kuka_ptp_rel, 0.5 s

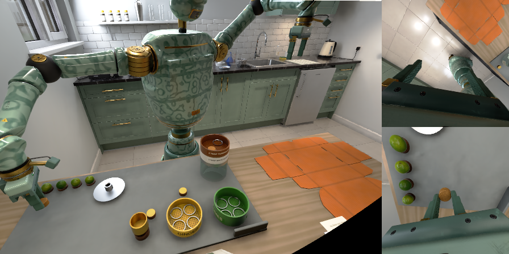R joints 78 105 -104 79 -98 70 -132, 213 -704 902, 1 -1 -100, 99 -13 1, 28. L joints -9 135 18 96 164 -101 49, 423 392 1232, 0 0 -100, 0 -100 0, 110. Torso joints 357. Base. Camera 781 -557 1366, -66 55 -51, 64 77 -2

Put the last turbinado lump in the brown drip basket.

R: PTP_REL {A1 -0.87, A2 3.10, A3 8.29, A4 24.93, A5 -13.58, A6 6.78, A7 17.32}
R: GRIP(26.6)
L: PTP_REL {A1 0.09, A2 -0.03, A3 -0.03, A4 0.04, A5 0.01, A6 -0.03, A7 0.02}
